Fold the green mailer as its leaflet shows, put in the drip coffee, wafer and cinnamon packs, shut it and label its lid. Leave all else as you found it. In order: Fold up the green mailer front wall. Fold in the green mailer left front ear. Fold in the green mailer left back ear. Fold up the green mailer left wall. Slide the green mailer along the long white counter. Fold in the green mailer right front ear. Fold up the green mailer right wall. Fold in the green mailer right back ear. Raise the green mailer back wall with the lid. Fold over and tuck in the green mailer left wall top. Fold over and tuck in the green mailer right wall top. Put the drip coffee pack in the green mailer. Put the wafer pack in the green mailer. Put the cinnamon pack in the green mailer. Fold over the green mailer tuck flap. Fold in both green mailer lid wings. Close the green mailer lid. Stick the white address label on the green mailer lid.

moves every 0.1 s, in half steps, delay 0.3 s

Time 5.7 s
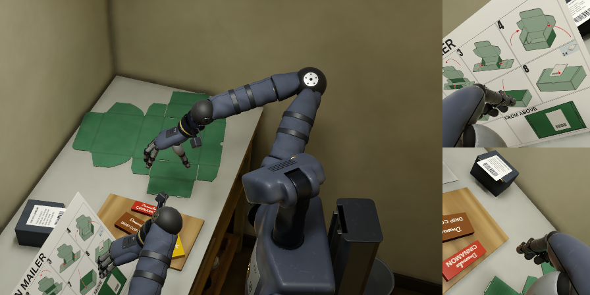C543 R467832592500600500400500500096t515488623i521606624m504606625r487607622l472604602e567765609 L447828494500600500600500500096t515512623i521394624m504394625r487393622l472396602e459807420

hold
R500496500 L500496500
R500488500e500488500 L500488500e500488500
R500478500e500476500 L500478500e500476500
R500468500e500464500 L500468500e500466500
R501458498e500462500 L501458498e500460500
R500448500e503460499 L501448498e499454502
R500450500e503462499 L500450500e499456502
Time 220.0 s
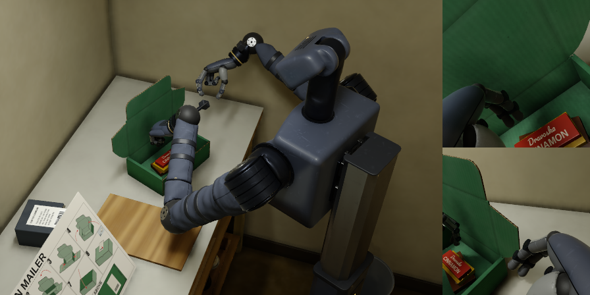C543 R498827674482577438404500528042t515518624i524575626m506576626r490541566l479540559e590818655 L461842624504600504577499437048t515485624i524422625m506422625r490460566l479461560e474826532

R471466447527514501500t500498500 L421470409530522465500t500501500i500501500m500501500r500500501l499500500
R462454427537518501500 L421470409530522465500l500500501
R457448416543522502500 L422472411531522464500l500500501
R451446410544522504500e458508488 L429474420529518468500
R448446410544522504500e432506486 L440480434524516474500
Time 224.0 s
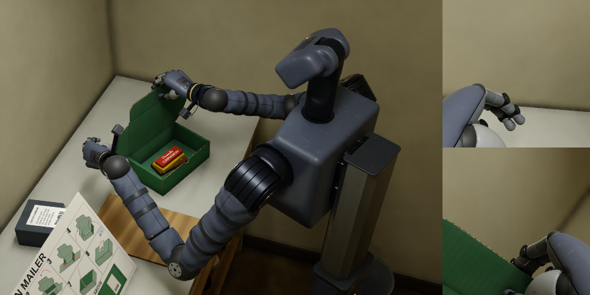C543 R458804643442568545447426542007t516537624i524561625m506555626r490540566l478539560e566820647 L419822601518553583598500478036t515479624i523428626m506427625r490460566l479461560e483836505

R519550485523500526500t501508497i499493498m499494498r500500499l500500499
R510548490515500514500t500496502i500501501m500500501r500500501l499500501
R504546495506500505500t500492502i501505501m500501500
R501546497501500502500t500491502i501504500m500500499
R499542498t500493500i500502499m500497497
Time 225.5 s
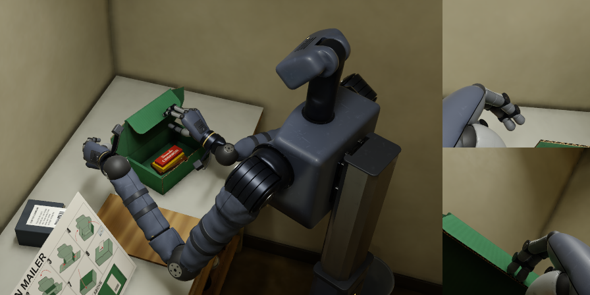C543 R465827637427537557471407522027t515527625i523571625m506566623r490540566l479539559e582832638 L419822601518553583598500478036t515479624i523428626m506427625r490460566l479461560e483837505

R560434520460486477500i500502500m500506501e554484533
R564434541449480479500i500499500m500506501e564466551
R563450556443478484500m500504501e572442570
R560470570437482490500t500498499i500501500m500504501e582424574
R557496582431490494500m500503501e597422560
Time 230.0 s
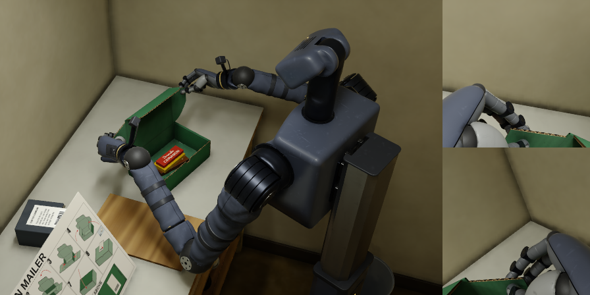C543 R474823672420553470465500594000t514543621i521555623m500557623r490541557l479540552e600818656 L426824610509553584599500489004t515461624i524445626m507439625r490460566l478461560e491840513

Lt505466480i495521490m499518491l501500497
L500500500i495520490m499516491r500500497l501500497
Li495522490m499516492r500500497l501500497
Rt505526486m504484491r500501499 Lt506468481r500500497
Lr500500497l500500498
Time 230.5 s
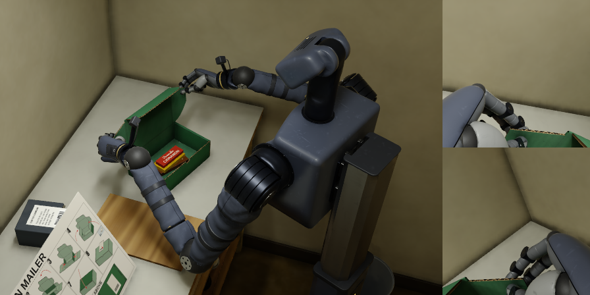C543 R474823672420553470464500593000t514543621i521555623m501557623r490542556l478542551e600818656 L427824610509553584599500489000t514457623i522446626m506442624r490460563l479461557e491840513

hold
Rt503525487i499488495m497486493 Lt505467481i493520490r500499497l500499498
R503504493501514502500 L506502498502486503500e517506500
R507506485503532505500 L514504495505466507500e544516504
R512508479505542507500i498487494m497484491 L524506493506460505500r499499498l500499499e558520511
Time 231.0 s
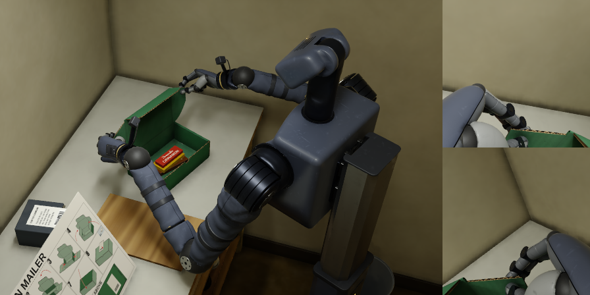C543 R474824672421553470465500594000t516544621i522555623m509557623r490543556l478542551e600818656 L426824610509553584599500489000t516457623i525447626m509443624r491460559l479461554e491840513

R513508477503540505500 L527506494505464504500e555516513
R509510474499532503500t504523487m500481490 L528504498502470503500e544510511
R508512473497526499500t506524487m503480489 L528504502501474502500m496516491r500498499l500499499e533506509
R505512465497524499500 L536504507502476499500e528506512
R501510456497526499500 L544504511502478499500e530506518
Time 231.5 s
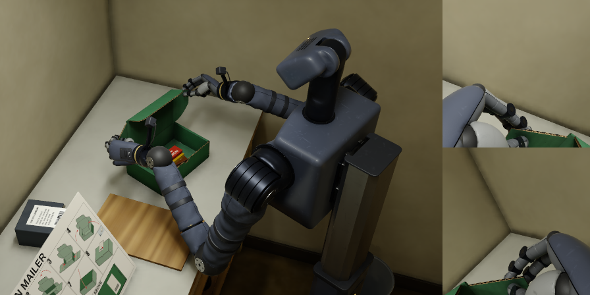C543 R477824668413549495492496600000t513544621i523554623m501559624r490543556l478542551e596829644 L430825608484550585598503517000t516457623i526448626m510443625r490458556l479459552e501843514

R496506462497520499500i497486493m498484491 L537502511500484500500e524502517
R494506480 L518500509500492500500t505467480i492521489m496513493e512500511
Ri496485493m496487494
L503502508
Li494523488m496512494
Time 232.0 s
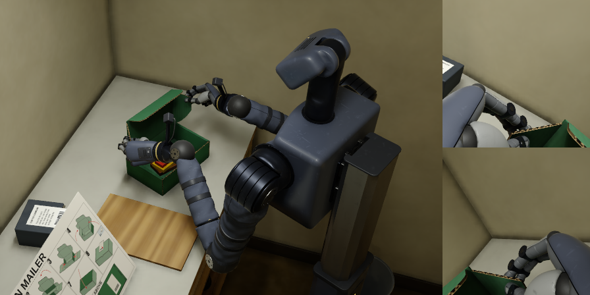C543 R479824661414549513513497599000t517544621i525556623m510556623r490543556l478542551e590837630 L438825608467549581593503537000t517457623i526446626m509445623r490457556l478458551e509845517

R496506498
Rm499486492
R493510486498506501500t503519491i498488495m499488494 L514508510499496498500t505471485i496519491m498509496e505500507
R489516466498514501500t502516493i498489496m499490495 L532512519501486497500t504475488i497517493m499507498e514500517
R484520452498520501500t502513494i498491496m499492496e464516454 L545518527503480501500t504478489i497516493m499505498e519500524
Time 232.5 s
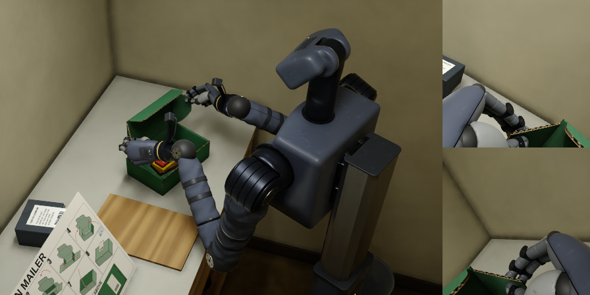C543 R479824661414549513513497599000t516544621i523556623m506556623r490543556l478542551e590837630 L438825608466549581593503537000t516457623i523446626m507445623r490457556l478458551e509845518

R480524450501522504500t501512495i498491497m500494498e465510466 L546520532505480504500t503479490i496515493m500502499e515498521
R491532458509516513500t500512495i498492497m500496498e498510472 L542526522512486514500t499479491i494515494m500499500e502502489
R509544467520506525500i499492497e543516463 L539538504520496525500t499481492i495516494e480504443
R521550471522498529500t497512495m500497499 L539546493522504529500t498482492e467502421
R523550470521492527500t496511496m500497499 L536546485521508527500t497483493m500500501e476500427
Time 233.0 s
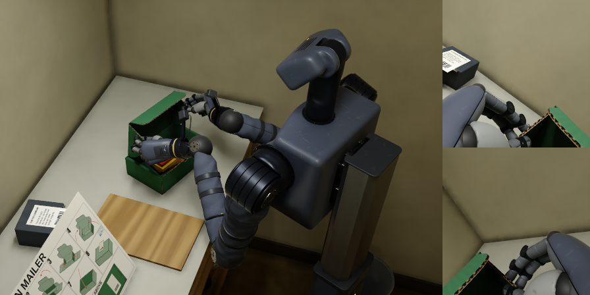C543 R478827651414542529530495595001t519541623i523558624m506555623r490543556l478542551e584841621 L446827611450542576585505553000t520458624i526442627m506446623r490457556l478458551e512845520

R521550474515490519500t496510496 L530548484514510520500
R520550476508490509500 L527548486505510511500t498484493
R519550482504492502500 L521548485501510504500
R520548486502492499500t496509496 L516548484498508501500t499485494m500505497
R513536491i498488496 L512538489i496517494e513500477
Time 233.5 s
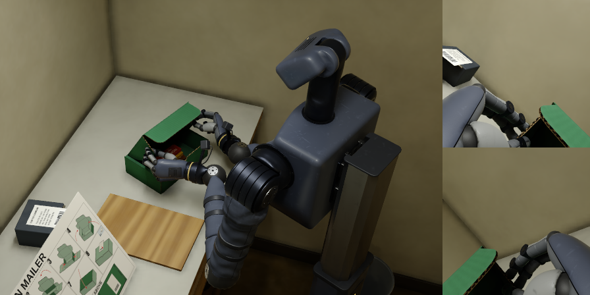C543 R484836646408519533531486594002t518541623i524561625m506556624r490543556l478542551e597843617 L454836607445518582584515553000t518458624i525441627m506445625r490457556l478458551e508845505

R505518494t498509496 Le512500489
L505506504496504498500t501484493m500503498
R498504497
hold
Rm500498499
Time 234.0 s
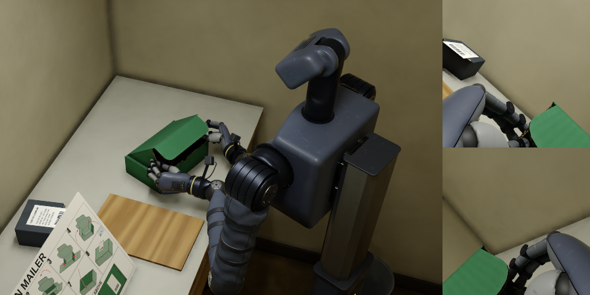C543 R488844645406518531528485595002t516541623i523560624m506556624r490543556l478542551e604843616 L456844603447518583585516550000t516459624i526443627m506446623r490457556l478458551e510845498

Ri498490496 Lt500483493i495516493m499502499
R497504499501496497500t500504498i499495498m500499499
R498502501502492496500t500499500i500501500m499500500 L501504504499498498500
R499502506503490498500t500499500i500502500m500502500 L499504506501496497500
R498500508503490498500t500498500i500502500m500503500 L497504507501496497500
R501500509502492496500i500501500 L496504505501496497500t502483493i496517494m500501500
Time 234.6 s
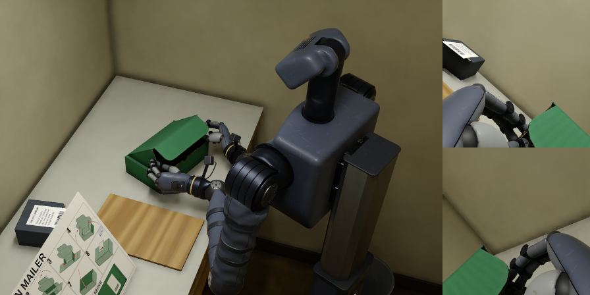C543 R488844645406518530527484595003t516540623i523560624m506556623r490543556l478542551e605842616 L456844603447518583585516550000t515460624i525443626m506446623r490457556l478458551e510845498

R503500508501492494500 L495504503501494497500
R506500505502488492500t500497500i500503500m500503500 L494504502502494499500
R512498507500486490500t500499500i500501500m500501500 L495502503500494500500
R520498508499484484500t499491501i501507501m500507501r500498504l500499501 L497502502499496498500
R529498507499480477500t499494501i500502501m500504501r500499504l501498505e546462556
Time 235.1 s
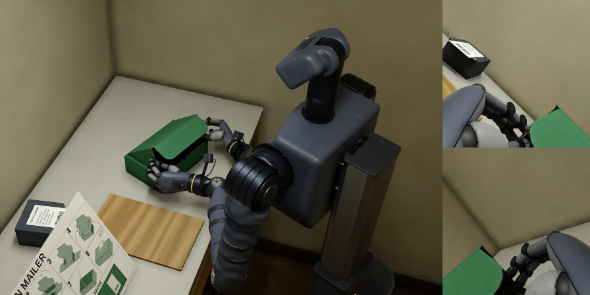C543 R489844646405521522518481597008t516538623i523563624m506559623r490543556l478542551e608841621 L455844604443517580582512556000t516460624i527445626m506447623r490457556l478458551e512845501

R532492505498476472500t499488501i500505500m500509501r500498507l500499504e546450570
R528486505498474470500t499494501i500499500m500503501l500499503 Lt501481492i493515493m501499500
R520474508499472467500t500491501i500505501m500508501r500501503l500500502
R513460513498470462500t500498500i500502500m500502500r500500502
R506450515497468461500t500493500i500507500m500507500r500500502l501500502
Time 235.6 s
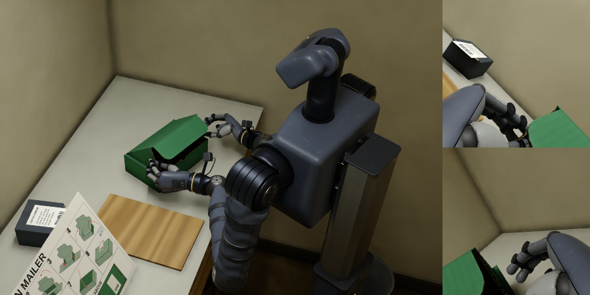C543 R496843647408540504496481598026t515527624i524569625m506568625r490541562l478540555e618832633 L455844604441517579581512558000t516460624i527446626m506447623r490457556l478458551e513846503

R501442516498468458500t500499500i500502500m500502500
R497440517499468457500t500492500i500507500m500507500r500499501l500500502
R493444512499468457500t500498500i500502500m500502500r500499501
R484450501502468457500t500493500i500507500m500507500l500500501 Lt502483493i499514494m499503498
R468458485507468457500t500499500i500501500m500501500e413458540
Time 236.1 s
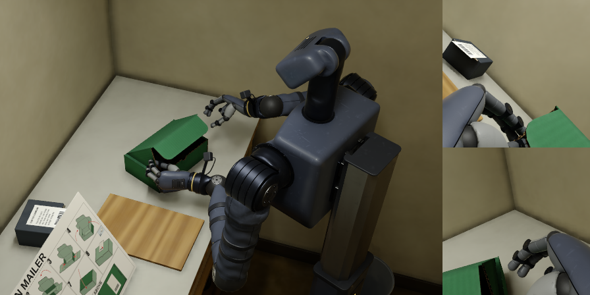C543 R499832650430569481464489593040t515520624i524574625m506574625r490541565l479539558e620811656 L455844604441517579581512557000t515460624i522445626m506446623r490457556l478458551e513846503

R450470469513468455500t500493500i500507500m500507500e379474529
R437478458519468453500t500499500i500501500m500501500e353480516 Li497515494m500501500
R432482450522468454500t500492500i500507500m500507500e343476501
R431484448522470454500t500499500i500499500m500501500
R437492451519474458500t500493500i500506500m500506500
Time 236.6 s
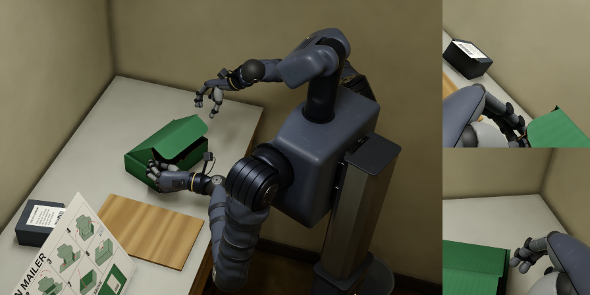C543 R493822646471591472437503578055t515512624i524582625m506582625r490540566l478539559e600797669 L455844604441517579581512558000t516460624i524445626m506447622r490457556l478458551e513846503

R446502457516478467500
R461516464510484479500m500504500
R474530472505492489500
R481540479
R485544481 Lt500482493
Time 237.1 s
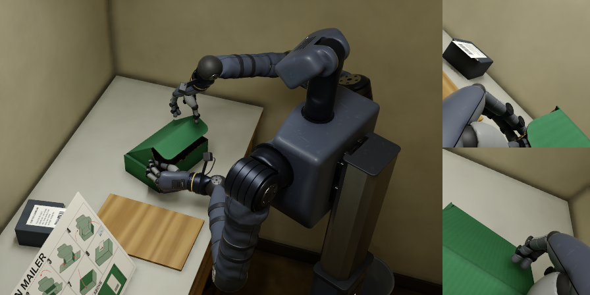C543 R478821634512598487423518562068t514505625i524588626m506588625r490540566l478539559e562789665 L454844604441517579581512558000t516460624i523446626m506447623r490457556l478458551e513846503

R488532486
R495514493
hold
hold
hold
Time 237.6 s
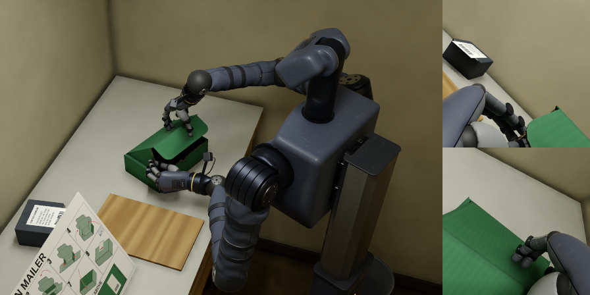C543 R474830629515598488423519561070t514505625i524589626m506589625r490540566l478539559e555793660 L455844604441517579581512558000t515460624i523446626m506447623r490457556l478458551e513846503

hold
Ri500501500
hold
R501500502
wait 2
Ri500499500 Lt500483493i497514494
L497502499498504501500t500492497i499507497m500500501
L496502501497508502500t500501500i501500500m500499500
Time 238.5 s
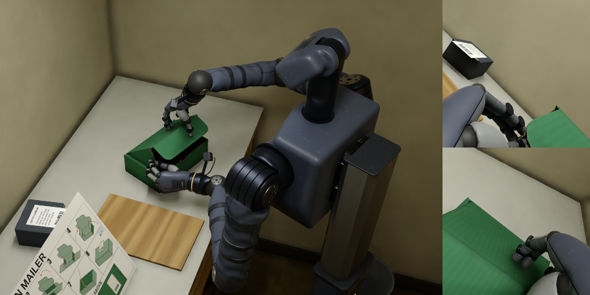C543 R474830630515598488423519561071t514504625i524590626m506590625r490540566l478539559e555793660 L455844604441517579581512558000t515460624i523446626m506447623r490457556l478458551e513846503

L495500503497510502500t500502500i500498500m500498500
L495500503497512502500t500502500i500497500m500497500
L495498503495512503500t500503500i500496500m500496500
L497498499495512503500t500502500i500498500m500498500
L500498493494516502500t500508500i499492500m500492501r500501502l500501501
L502500482488522501500t500504500i500496500m500495502r500502506l501502505
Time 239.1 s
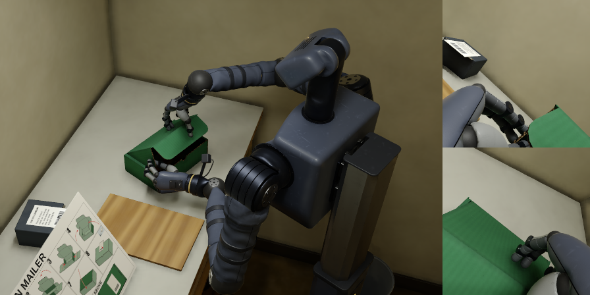C543 R474830630515598488423519561070t514504625i524589625m506590625r490540566l478539559e555793660 L454844604447518583585515551004t515463624i523443626m506444623r490457556l478458551e509845499

L502498460475534503500t500507500i500494499m500493502r500502504l500501504
L499494442463546503500r500503504l500501503e415442383
L484484441453548503500r500502504l501502503e381416390
L467476452446544503500e364394419
L452478472442542504500m500499500l501501502
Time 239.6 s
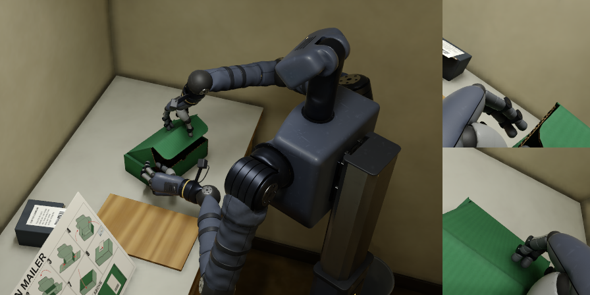C543 R474830630515598488423519561070t514504625i524589625m506590625r490540566l478539559e555793660 L455845599467531589594522527020t515471624i523435625m506436625r490459560l478460555e497838480

L443486495442542504500r500499502l500500501
L434498524445544501500
L428510547450544498500t500498500i500502500m500502500l500499502
L425514561453544498500t500495499i500501500l500499501
L427516567453546498500t500497500i501501500
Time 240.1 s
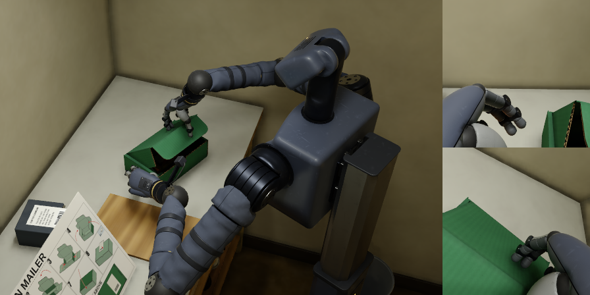C543 R474830629515598488423519561070t514504625i524589625m506590625r490540566l478539559e555793660 L446842590497568573594526480024t515473624i523434625m506434625r490461564l479462558e469814470

Ri500501500 L427516570453546498500t500498500
L426516573453546498500t500501500
L436518573456550503500t500498500i500501500m500502500
L452518572463552506500t500491497i499504499m500505498r500500498l500500499
L478518566474556511500t500498500i499501500m500501500r500500501l501500500
